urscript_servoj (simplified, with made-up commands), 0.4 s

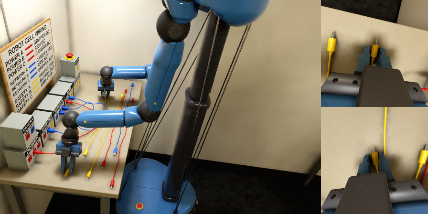R joints -12 -8 93 -24 -84 88, 402 -239 839, 12 -39 -91, -96 -29 0, 23. L joints 9 0 85 -24 -82 84, 425 364 837, 0 41 -91, 100 2 1, 22. Torso joints 802. Base. Camera 123 1029 1711, -5 -81 -58, -99 -4 15
right: servoj([-0.2103, -0.1322, 1.6315, -0.4201, -1.4700, 1.5291])
right: rq_move(194)
left: servoj([0.1657, 0.0006, 1.4859, -0.4188, -1.4268, 1.4741])
left: rq_move(194)
set_torso([0.802])
set_base([0.000, 0.000, 0.0000])

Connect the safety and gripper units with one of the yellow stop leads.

right: servoj([-0.2096, -0.1312, 1.6200, -0.4203, -1.4598, 1.5328])
right: rq_move(255)
left: servoj([0.1646, 0.0046, 1.4808, -0.4194, -1.4322, 1.4735])
left: rq_move(255)
set_base([0.000, 0.000, 0.0003])
